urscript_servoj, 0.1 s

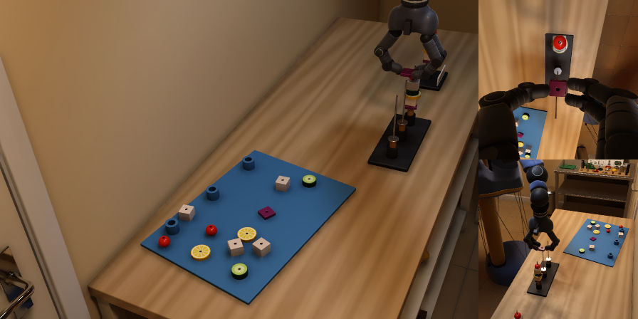R joints 8 135 -85 88 -16 46 -65, 81 -1069 199, 0 0 -100, -83 56 0, 25, tips 0 -25 159, 15 23 160, -15 23 160. Torso joints 673. Base. Camera 545 177 897, -3 -81 -58, -99 9 -8
servoj([0.1380, 2.3604, -1.4911, 1.5350, -0.2823, 0.8070, -1.1327])
rq_move(213)
set_thumb([0.000, -0.025, 0.159])
set_index([0.015, 0.023, 0.160])
set_middle([-0.015, 0.023, 0.160])
set_torso([0.673])
set_base([0.000, 0.000, 0.0000])

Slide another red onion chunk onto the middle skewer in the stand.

servoj([0.1375, 2.3589, -1.4872, 1.5420, -0.2831, 0.7990, -1.1291])
rq_move(237)
set_thumb([0.000, -0.023, 0.157])
set_index([0.015, 0.021, 0.159])
set_middle([-0.015, 0.021, 0.159])
set_base([0.000, 0.000, 0.0001])
